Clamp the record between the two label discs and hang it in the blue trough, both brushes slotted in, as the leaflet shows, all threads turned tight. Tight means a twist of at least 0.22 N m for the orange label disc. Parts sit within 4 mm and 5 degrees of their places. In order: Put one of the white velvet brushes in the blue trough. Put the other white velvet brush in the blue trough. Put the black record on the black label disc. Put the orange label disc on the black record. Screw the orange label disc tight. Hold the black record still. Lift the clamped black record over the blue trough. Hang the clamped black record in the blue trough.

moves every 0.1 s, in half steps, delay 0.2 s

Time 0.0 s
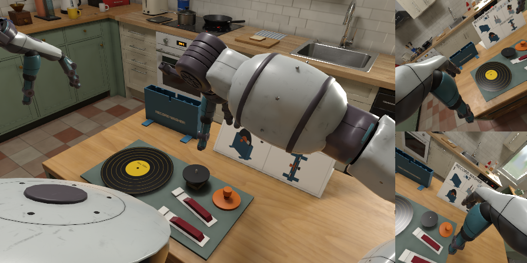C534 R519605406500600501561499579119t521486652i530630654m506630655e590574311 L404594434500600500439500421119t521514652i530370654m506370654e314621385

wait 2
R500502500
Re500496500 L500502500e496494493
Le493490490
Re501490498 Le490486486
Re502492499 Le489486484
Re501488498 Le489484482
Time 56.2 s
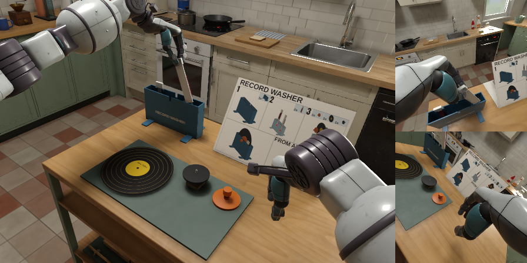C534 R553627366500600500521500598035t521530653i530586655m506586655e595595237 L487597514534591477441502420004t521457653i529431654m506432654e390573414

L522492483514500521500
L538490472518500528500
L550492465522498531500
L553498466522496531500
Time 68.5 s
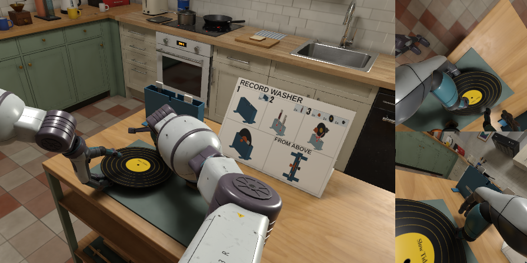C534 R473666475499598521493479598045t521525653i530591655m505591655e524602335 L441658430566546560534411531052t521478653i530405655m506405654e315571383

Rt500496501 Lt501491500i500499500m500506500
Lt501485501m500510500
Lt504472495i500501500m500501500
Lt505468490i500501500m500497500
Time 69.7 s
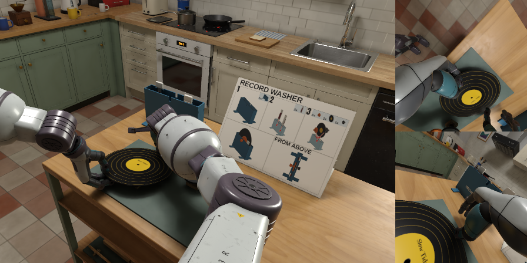C534 R473666475499598521493479598046t521525653i530591655m505591655e524602335 L441658430566546560534411530000t532416630i530404655m505407656e315571383

Li499504500m501516495
R500502500t500494501i500502500m500502500 Li499505499
R500482500 Li500506499
R503454497500500500500t500493501
R518428482496504501500
R536416465492512502500t500499500e558458485 L502500499i501503500m500499499
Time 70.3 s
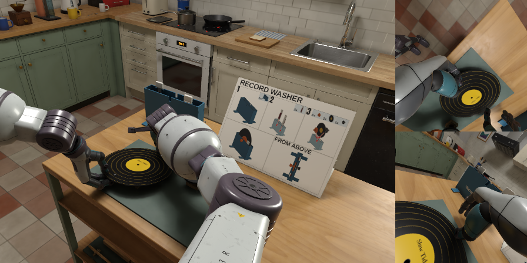C534 R473663475499598521493479598050t521522654i530593655m505593655e526601335 L441658430565546560535411530000t532416630i529404655m506409655e315571383

R555420445488520503500t500503500e574456476 L506496505506502498500i501505500m499498499
R569426430486524502500t500504500e580458468 L511490509513504501500i502507500m499497499
R577434421484526501500t500504500e579464463 L515484515521506500500i501510500m499502499
R579432421482526501500t500502499e572460462 L518478520525506499500i500513499m500507498
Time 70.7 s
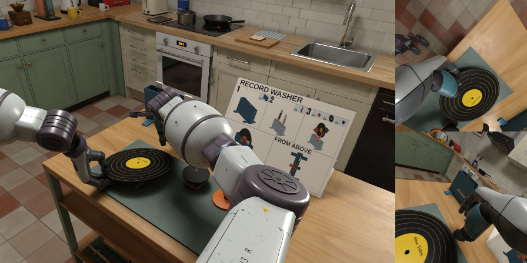C534 R481647466499599516503484599053t521520654i530593655m505593655e540593330 L441657431566544561534410527000t532414629i530402655m505406655e315571383

R579438421482526503500e568460462 L519478524527506500500i499516498m501512498
R580444418484526501500e567464458 L519478524529508500500
R583470413485520500500e570480446 L517478522529508500500
R587496410490512501500e576496430 L516480520527506500500i499503500m500500501
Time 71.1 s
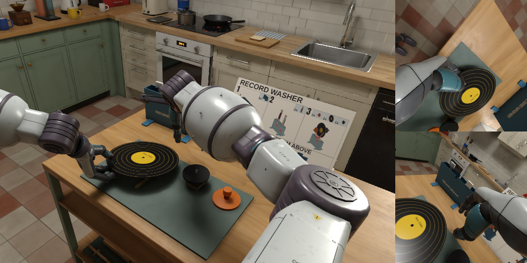C534 R498634450500600506521494597050t521523653i530593655m505593655e556586321 L445652436569533564536407510000t535416631i530404655m505409654e317572385

R588524408e576512418 L515482516521504500500i499504499m500499501
R588538408496502501500e574518410 L512486511516504499500i500507498m501499500
R586544408e568522405 Li500511498m501502499
R583546412e562522405 L501498502i501516498m501505498
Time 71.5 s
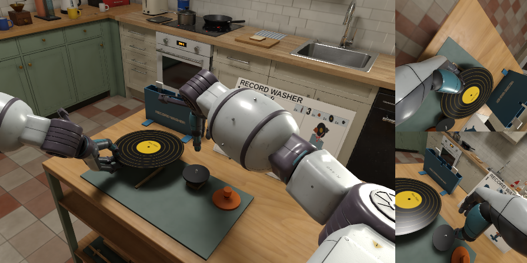C534 R515634431500600502529498596050t521523653i530593655m505593655e572587304 L449648440572523566536407493000t534414630i529399655m505407655e318574386

R570552424e548522415 Li501516498m501508497
R556560440 L500500500502500499500
R532560468
R511554488 Li499505501m499502501
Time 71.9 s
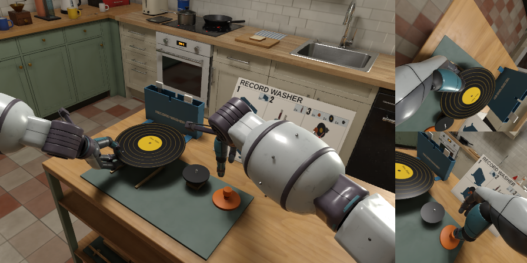C534 R531644414500600501529499596050t521523653i530593655m505593655e582592286 L449647440573521566536407490000t535415629i530403654m506409654e318574386

R498536501 Li499507501m498503501
Li499510501m497504501
Li500514499m498507499
Li500517498m500508498
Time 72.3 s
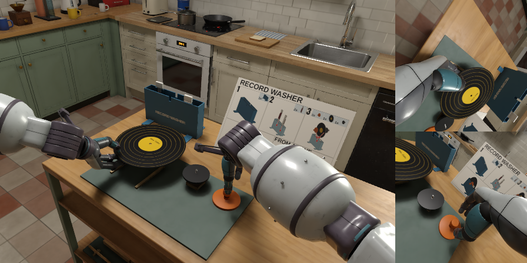C534 R533653412499600501529500596050t521523653i530593655m505593655e582596284 L449647440573521566536407489000t535415629i529400656m505408656e318574386

Li501514498m503508496
hold
R500504500t500501500i500497500m500498500
R496520501t500505500i500494500m500494500 Li501503499m501498500
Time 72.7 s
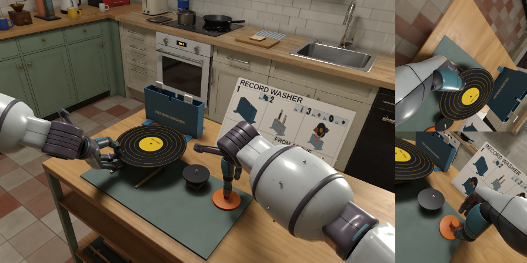C534 R533653412500600501529500596050t521523653i530593655m505593655e582596284 L449647440573521566536407489000t535416630i529403656m505411655e318574386

R492538502498500499500i500494500 Lm501497501
R492544500t500504500i500494500m500494500e492516507 Lm500498500
R498536501t500504500i500494500m500494500e494510502 Li501510499m500502500
R502520499t500504500i500494500m500494500 Li501513498m499506498
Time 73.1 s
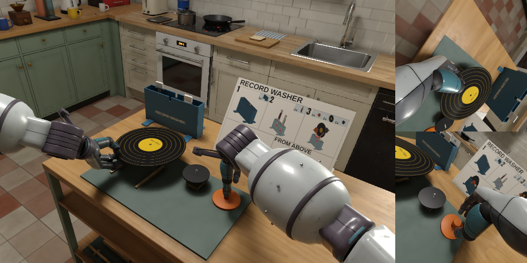C534 R532658412500600499529501596040t521527653i530587655m505588655e580599285 L449647440573521566536407489000t535413628i530399655m506407655e318574386

R500508500t500504500i500493500m500494500 Lm500509498
Rt500504500i500493500m500494500
Rt500504500i500493500m500494500 Lm501503500
Rt500505500i500493500m500494500 Lm501504500
